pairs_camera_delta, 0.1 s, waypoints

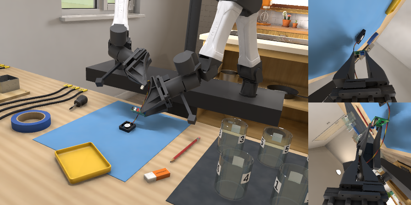R -34 -61 892, 72 51 -47, 21 47 85, 4. L -26 32 881, -92 38 8, -24 -41 -88, 29. Camera 404, 7 -93 -37

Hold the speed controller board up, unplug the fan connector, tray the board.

R: position x=+1 y=+0 z=+0 rotation rx=+0.3 ry=+0.4 rz=+0.4 grip=-4 | L: position x=+1 y=+2 z=+0 rotation rx=+0.1 ry=-0.1 rz=-0.7 grip=-10
